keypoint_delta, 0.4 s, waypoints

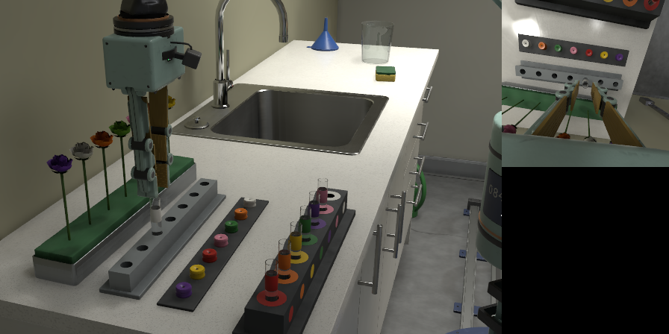R -161 419 985, 0 100 0, -30 0 -95, 34. Base. Camera 562, 0 38 93, 100 0 0

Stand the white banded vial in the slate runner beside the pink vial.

R500537500 B500500500
